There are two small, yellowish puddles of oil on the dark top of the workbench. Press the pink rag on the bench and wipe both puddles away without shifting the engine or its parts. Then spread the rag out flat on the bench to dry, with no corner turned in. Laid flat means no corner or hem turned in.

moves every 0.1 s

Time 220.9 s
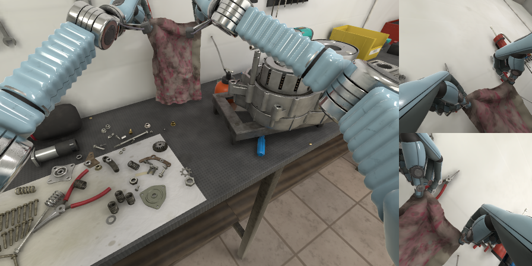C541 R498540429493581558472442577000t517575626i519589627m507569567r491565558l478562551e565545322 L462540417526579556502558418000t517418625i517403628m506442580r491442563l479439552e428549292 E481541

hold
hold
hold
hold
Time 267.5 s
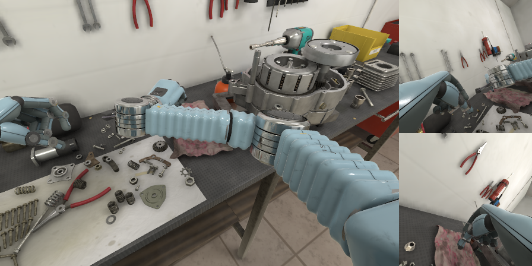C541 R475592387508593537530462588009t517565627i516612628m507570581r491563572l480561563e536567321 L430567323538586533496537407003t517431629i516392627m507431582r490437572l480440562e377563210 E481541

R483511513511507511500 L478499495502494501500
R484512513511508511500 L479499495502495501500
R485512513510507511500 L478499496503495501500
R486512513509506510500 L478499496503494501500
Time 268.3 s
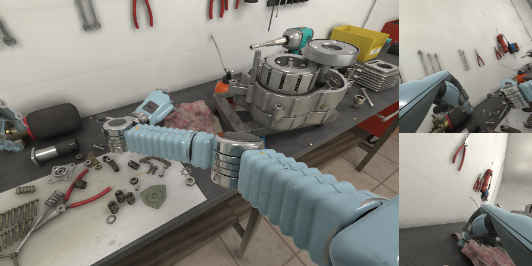C541 R466604399495583556553455572009t517565627i516612628m507570581r491563572l480561563e516574313 L411566321530584546509545411003t517431629i516392627m507431582r490437572l480440562e379565197 E481541

R503510506 L490500499502498500500
R502506504 L494500499
L498500500501499500500
R501500500 L500500500
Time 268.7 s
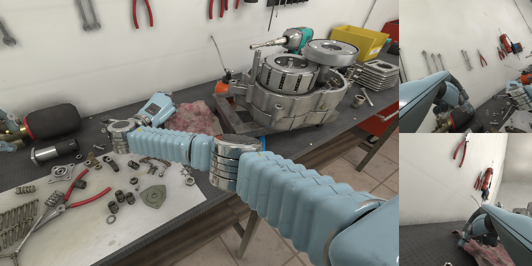C541 R467606400495583556553454572009t517565627i516612628m507570581r491563572l480561563e515575313 L408566321529583548510547412003t517431629i516392627m507431582r490437572l480440562e380566196 E481541

Rt500500499
hold
R500500500
hold
Rt499499500
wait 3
Rm499500501
hold
hold
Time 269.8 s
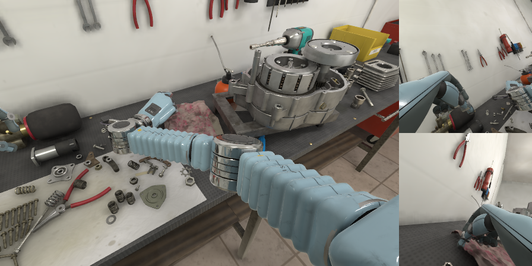C541 R467606400495583556553454572009t517565627i516612628m506569581r491563572l480561563e516575313 L408566321529583548511547412003t517431629i516392627m507431582r490437572l480440562e380566196 E481541

Rm500499500
hold
hold
hold
Rt499500500m501499500
hold
hold
hold
hold
Rt500500499
Rt500500499
Rt500500499
Rt499499500m499500500
Rt499498500
hold
Rt500499500
hold
hold
Rt499500500m501499500
hold
hold
hold
hold
hold
hold
hold
Rm500500501
hold
hold
hold
hold
hold
Rt500499500
Rm499500500
hold
hold
hold
hold
Rt499500500
Rt499501500m501500500
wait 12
Rt500499500
hold
hold
hold
hold
hold
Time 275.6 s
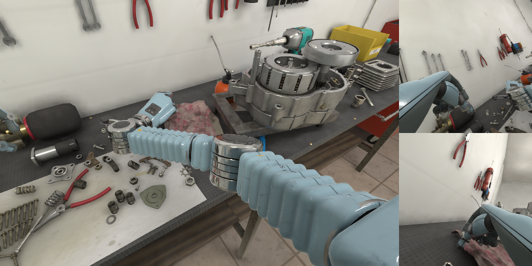C541 R467606400495583556553454572009t517565627i516612628m506569581r491563572l480561563e516575313 L408566321529583548511547412003t517431629i516392627m507431582r490437572l480440562e380566196 E481541

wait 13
R500500502500500501500
R500500504501500501500
R500501507502500502500
R500501510502501503500
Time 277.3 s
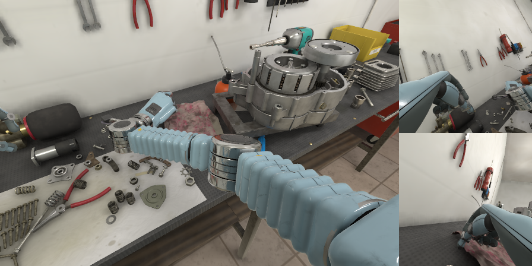C541 R467606402493582557553454571009t517565627i516612628m506569581r491563572l480561563e514574312 L408566321529583548511547412003t517431629i516392627m507431582r490437572l480440562e380566196 E481541

R501501512502501503500
R503502511502501503500
R506503510502500502500
R508502509
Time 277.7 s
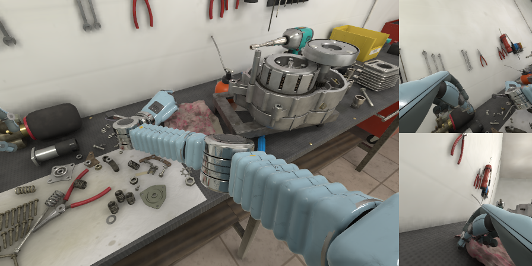C541 R468607407491580560556454569009t517565627i516612628m506569581r491563572l480561563e511573312 L409566321529583548511547412003t517431629i516392627m507431582r490437572l480440562e380566196 E481541

R508502507
R507501505
R504501503500500501500t499501500
R503500502
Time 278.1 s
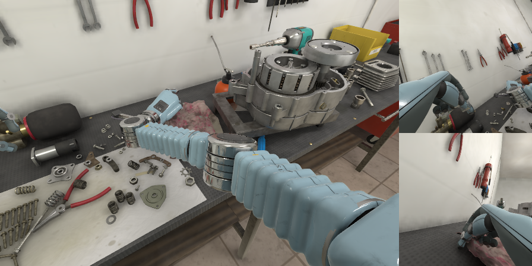C541 R470608410490579560556455569009t517565627i516612628m506569581r491563572l480561563e513574312 L409566321529583548511547412003t517431629i516392627m507431582r490437572l480440562e380566196 E481541

hold
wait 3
Rt499504501i500495499
Ri500495500
Rt499507499i500495500
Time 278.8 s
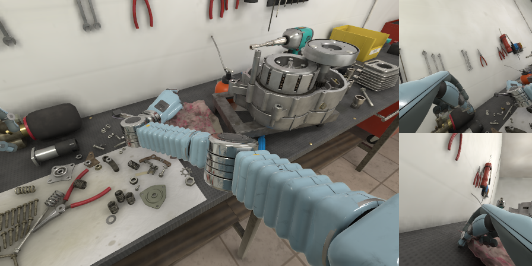C541 R471608410490579560556455569003t517569628i516609627m506569582r491563572l480561563e513574312 L408566321529583548511547412003t517431629i516392627m507431582r490437572l480440562e380566196 E481541

Ri500495500
Ri501495500
Ri501495500
Ri500495500
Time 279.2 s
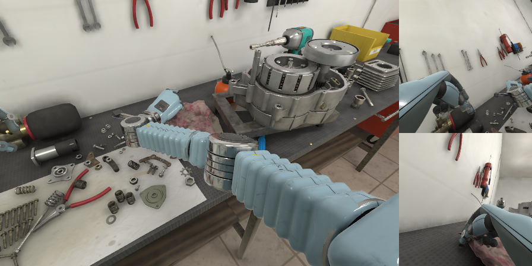C541 R471608410490579560556455569000t517572626i517606628m507569581r491563572l480561563e513574312 L408566321529583548511547412003t517431629i516392627m507431582r490437572l480440562e380566196 E481541

Ri500495500
Rt499498502i500495500
Rt499496501i501495500
Ri501495500
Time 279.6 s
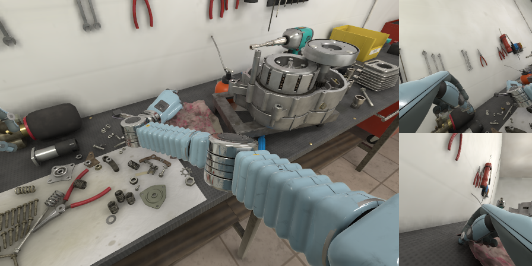C541 R471608410490579560556455569000t518573628i517602628m506568582r491563572l480561563e513574312 L408566321529583548511547412003t517431629i516392627m507431582r490437572l480440562e380566196 E481541

Ri500495499
Ri500495500
Ri500495500
hold
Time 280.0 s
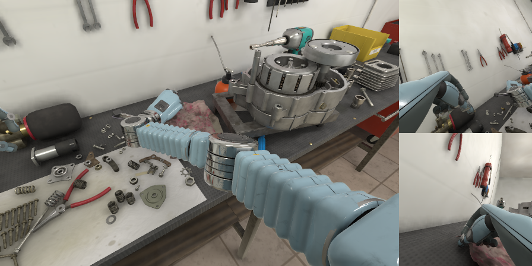C541 R471608410490579560556455569000t517570628i518598628m507568581r491563572l480561563e513574312 L408566321529583548511547412003t517431629i516392627m507431582r490437572l480440562e380566196 E481541

Ri501495500
Ri501494500
hold
Rt499503500i500498499
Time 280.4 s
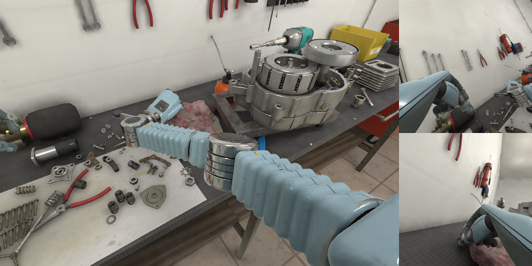C541 R471608410490579560556455569000t517569628i519593628m507569581r491563572l480561563e513574312 L408566321529583548511547412003t517431629i516392627m507431582r490437572l480440562e380566196 E481541

Rt500515496i501491496m500500498r500500497l500500498
Rt501521493i503484493m500499496r500499496l501500496
Rt501523491i504480492
Rm500499496r500500496l501500496
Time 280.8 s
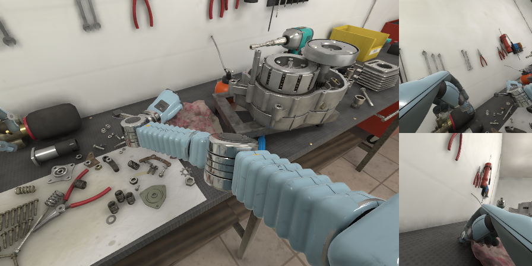C541 R471608410490579560556455569000t517577627i519590626m507570580r491563568l480561559e513574312 L408566321529583548511547412003t517431629i516392627m507431582r490437572l480440562e380566196 E481541

Rm500499496r499500496l501500497
Rl501500497
Rm500499496r499500496l500500497
Ri503482493r500500496l500500497
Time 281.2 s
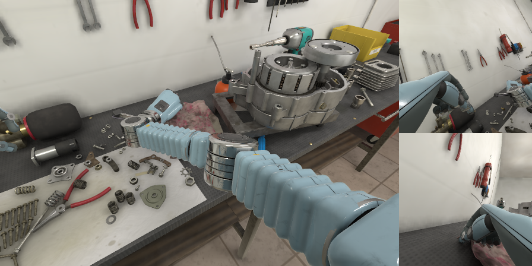C541 R471608410490579560556455569000t517577627i519590626m507571578r490562564l479561555e513574312 L408566321529583548511547412003t517431629i516392627m507431582r490437572l480440562e380566196 E481541

Rm500499496l500500497
Rr500500496l500500497
Rm501499496l500501497
Ri502482493m501499496r499501498
Rr499502498l500501498
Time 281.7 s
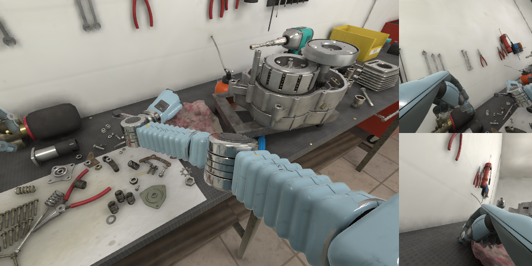C541 R471608410490579560556455569000t518577627i520590626m507571576r490562559l478562551e513574312 L408566321529583548511547412003t517431629i516392627m507431582r490437572l480440562e380566196 E481541

Rm500499496
Rr500502499
Rm500499496
Rm500499496
hold
Rm500500496
hold
Rm500499497
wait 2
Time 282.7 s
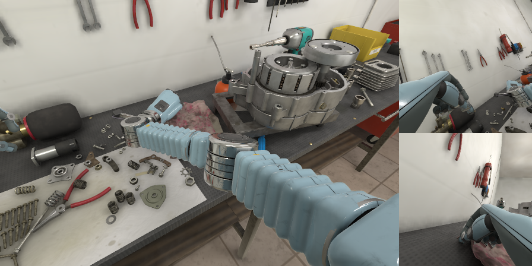C541 R471608410490579560556455569000t518577627i519590626m507571569r490564558l478562551e513574312 L408566321529583548511547412003t517431629i516392627m507431582r490437572l480440562e380566196 E481541

Rm501498498
hold
hold
Rm500498498
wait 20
R500498500
R499496500
R498494499
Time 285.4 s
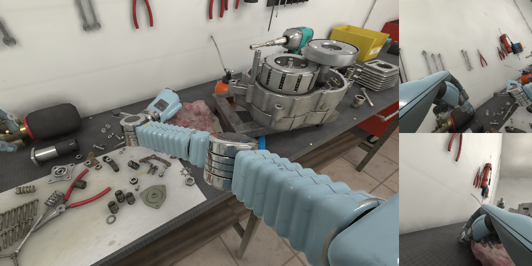C541 R470607410490579560556455569000t518577627i519590626m507571569r490564558l478562551e513573312 L408566321529583548511547412003t517431629i516392627m507431582r490437572l480440562e380566196 E481541

R496492499499499501500
R494489500497498502500
R492487500496497504500e507490507
R491485500495496505500
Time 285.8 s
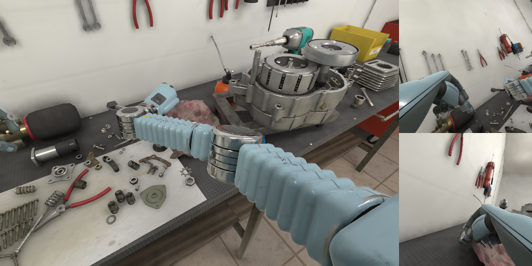C541 R467602410484581556556461573000t518577627i519590626m507571569r490564558l478562551e515571314 L408566321529583548511547412003t517431629i516392627m507431582r490437572l480440562e380566196 E481541

R491486500495496505500
R492488500495496504500
R494491500497497503500
R497494500498498502500
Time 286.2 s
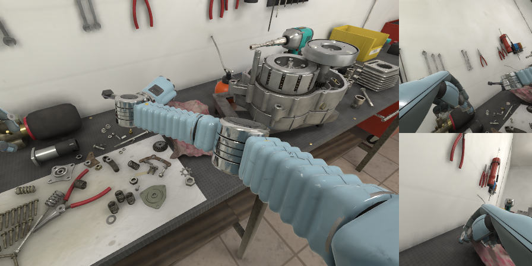C541 R463598410477584550554468578000t518577627i519590626m507571569r490564558l478562551e517568317 L408566321529583548511547412003t517431629i516392627m507431582r490437572l480440562e380566196 E481541

hold
R500499500
hold
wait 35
R499500500500499501500
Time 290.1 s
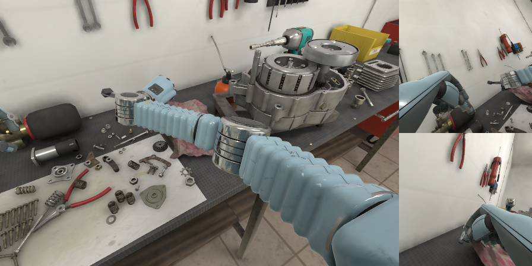C541 R463597410476584549553469579000t518577627i519590626m507571569r490564558l478562551e518568317 L408566321529583548511547412003t517431629i516392627m507431582r490437572l480440562e380566196 E481541

R497501501499498501500
R495503502499496501500
R493504502499494502500
R492505503498494502500
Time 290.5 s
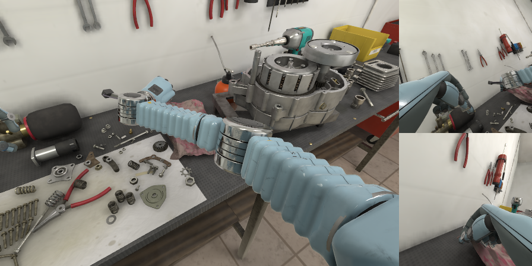C541 R460599411471584546549472583000t518577627i519590626m507571569r490564558l478562551e519568317 L408566321529583548511547412003t517431629i516392627m507431582r490437572l480440562e380566196 E481541

R490505504498493503500
R490505503499493503500
R493504502499494502500
R495503502499495502500
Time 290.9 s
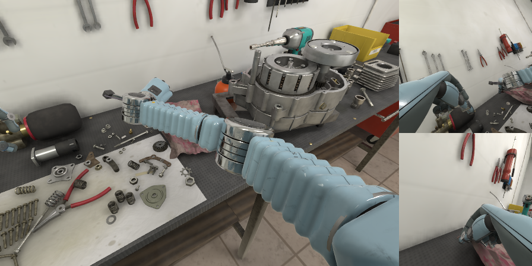C541 R456601412464584541541475588000t518577627i519590626m507571569r490564558l478562551e519569317 L408566321529583548511547412003t517431629i516392627m507431582r490437572l480440562e380566196 E481541

R497502501499497501500
R498501500
R499500500
hold
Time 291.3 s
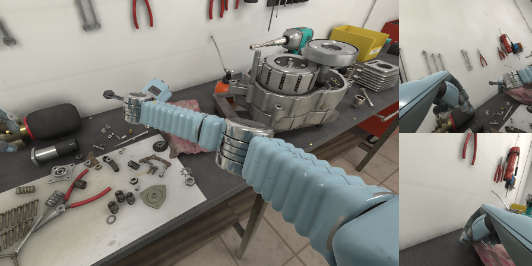C541 R455602412463584540540476588000t518577627i519590626m507571569r490564558l478562551e519569317 L408566321529583548511547412003t517431629i516392627m507431582r490437572l480440562e380566196 E481541

hold
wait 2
R501501501499500501500
R501502501498500501500
R501505502497500501500
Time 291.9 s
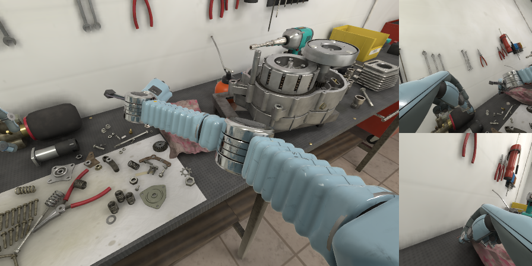C541 R455603412462585538540478589000t518577627i519590626m507571569r490564558l478562551e519569317 L408566321529583548511547412003t517431629i516392627m507431582r490437572l480440562e380566196 E481541

R501507503496500502500
R502508504495500502500
R503508504495500503500
R502508503495500503500
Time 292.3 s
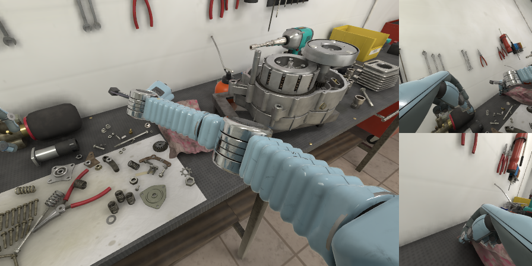C541 R456607414459586532541486590000t518577627i519590626m507571569r490564558l478562551e518568317 L408566321529583548511547412003t517431629i516392627m507431582r490437572l480440562e380566196 E481541

R502508503495500502500
R501505503497500501500
R501503502498500501500
hold
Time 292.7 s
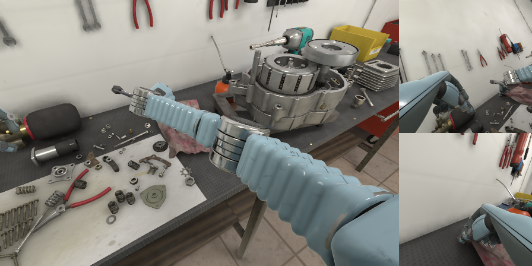C541 R456609415457586528541491591000t518577627i519590626m507571569r490564558l478562551e517567317 L408566321529583548511547412003t517431629i516392627m507431582r490437572l480440562e380566196 E481541

R501500500
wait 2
Rt500516494i502485495m500498499l501500501
Rt499507498i500498499m500498504r500500502l501500503
Rt499500500i497513501m500498510r500499507l502499509
Rt499493501i497519501m500498508r500499512l501499507
Rt499492501i497519501m500499507
